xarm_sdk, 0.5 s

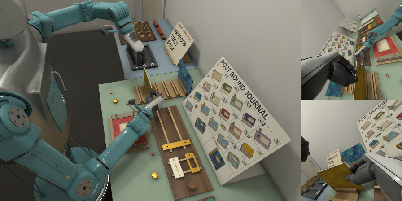R 543 29 85, 2 97 -26, 100 -1 5, 0, tips 15 42 124, 22 53 126, 6 54 125. L 493 111 208, 0 0 -100, -57 82 0, 6, tips 15 -36 125, 21 -57 125, 4 -57 125. Base. Camera 368 -622 781, 17 65 -74, 97 -25 1
right.set_servo_cartesian([542.5, 28.7, 84.6, 169.0, -74.7, 100.3])
right.set_gripper_position(0)
right.move_thumb(15.4, 41.5, 124.1)
right.move_index(21.6, 52.5, 125.8)
right.move_middle(6.2, 53.5, 124.6)
left.set_servo_cartesian([492.5, 110.8, 207.9, -179.9, 0.0, -145.6])
left.set_gripper_position(52)
left.move_thumb(14.9, -36.2, 124.5)
left.move_index(21.0, -56.7, 125.0)
left.move_middle(4.2, -57.4, 125.1)
base.move(0.0, 0.0, 0.0)

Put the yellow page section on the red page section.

right.set_servo_cartesian([543.2, -5.2, 120.0, 171.1, -74.7, 98.7])
right.move_thumb(20.2, 79.5, 102.7)
right.move_index(18.2, 26.1, 111.3)
right.move_middle(5.3, 42.4, 117.9)
left.set_gripper_position(53)
left.move_thumb(14.7, -36.2, 125.0)
left.move_index(21.5, -57.0, 124.7)
left.move_middle(4.2, -57.5, 124.8)
base.move(0.0, 0.1, 0.0)
